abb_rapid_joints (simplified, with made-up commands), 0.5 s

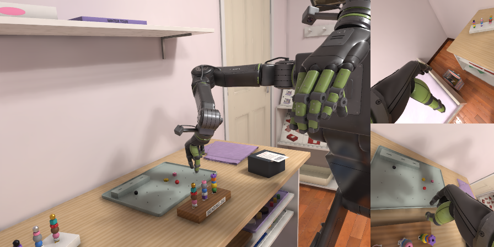R joints 93 54 -116 114 -112 102 -20, 394 -346 117, 1 0 -100, -13 -99 0, 11, tips 15 28 125, 15 65 126, 7 44 74, -10 40 66, -22 39 60. L joints 81 42 -41 105 61 -109 43, 509 228 403, 0 0 -100, -100 0 0, 96, tips 15 12 123, 21 -106 124, 4 -106 125, -13 -107 122, -28 -104 102. Torso joints 445. Base. Camera 933 502 511, -51 -83 -22, -84 53 -7
T_ROB_R: MoveAbsJ [93.4,54.5,-116.1,114.2,-111.6,102.2,-20.2], v10, fine, tool0;
T_ROB_R: g_MoveTo 11.5;
T_ROB_R: Set_thumb [14.8,27.9,124.6];
T_ROB_R: Set_index [15.5,64.9,125.9];
T_ROB_R: Set_middle [6.6,44.0,74.0];
T_ROB_R: Set_ring [-10.1,39.9,66.1];
T_ROB_R: Set_little [-21.7,38.7,59.8];
T_ROB_L: MoveAbsJ [80.7,42.2,-41.1,105.3,60.5,-109.5,43.4], v10, fine, tool0;
T_ROB_L: g_MoveTo 96.0;
T_ROB_L: Set_thumb [15.0,12.0,123.1];
T_ROB_L: Set_index [21.1,-105.6,124.2];
T_ROB_L: Set_middle [4.0,-106.2,125.3];
T_ROB_L: Set_ring [-12.6,-106.9,121.5];
T_ROB_L: Set_little [-28.2,-104.4,102.2];
Set_torso [445.4];
Set_base [0.0,0.0,0.0];

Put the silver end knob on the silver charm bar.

T_ROB_R: MoveAbsJ [89.5,74.8,-118.0,112.4,-111.9,99.2,-14.8], v300, fine, tool0;
T_ROB_R: g_MoveTo 11.7;
T_ROB_R: Set_thumb [15.1,28.2,124.6];
T_ROB_R: Set_index [15.4,65.1,125.9];
T_ROB_R: Set_middle [6.6,43.6,73.1];
T_ROB_R: Set_ring [-10.1,39.9,66.0];
T_ROB_R: Set_little [-21.4,38.6,59.8];
T_ROB_L: MoveAbsJ [80.7,42.1,-41.2,105.1,60.4,-109.4,43.3], v10, fine, tool0;
